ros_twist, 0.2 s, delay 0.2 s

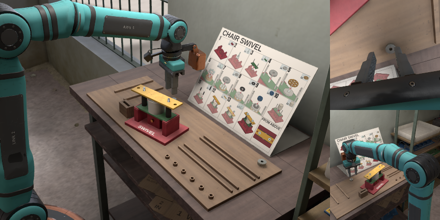R 661 -60 78, 0 0 -100, 27 96 0, 37. Camera -212 -989 757, 57 63 -52, 74 -67 0

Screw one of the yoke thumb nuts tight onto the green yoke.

twist: {linear: {x: 0.003, y: 0.000, z: -0.004}, angular: {x: -0.01, y: 0.01, z: 0.02}}
gripper: {position: 0.037}
